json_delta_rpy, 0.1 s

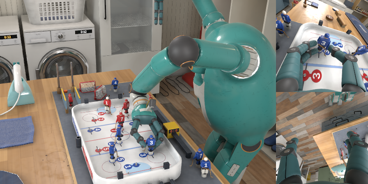R 310 -310 313, 1 0 -100, 0 100 0, 126, tips 0 -75 146, 12 74 147, -12 74 147. L 380 460 80, -15 89 -43, 92 28 26, 25, tips 0 23 146, 12 -21 147, -12 -18 146. Base. Camera 441 1407 718, -2 -90 -43, -100 2 1

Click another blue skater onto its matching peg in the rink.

{"left": {"position": {"x": 0.0, "y": 0.0, "z": 1.0}, "grip": 0.33}}
